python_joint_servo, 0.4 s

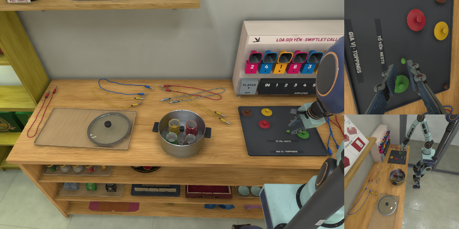R joints 29 29 13 131 54 4 -174, 463 -89 76, 34 6 -94, 92 18 34, 26. Torso joints 402. Base. Camera -319 443 1006, 68 4 -73, 3 -100 -3
arm.servo_j([0.507, 0.510, 0.230, 2.295, 0.950, 0.061, -3.031])
arm.gripper.move(0.026)
torso.move(0.402)
base.move(0.000, 0.000, 0.000)

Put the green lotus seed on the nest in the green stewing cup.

arm.servo_j([0.511, 0.532, 0.242, 2.281, 0.948, 0.049, -3.029])
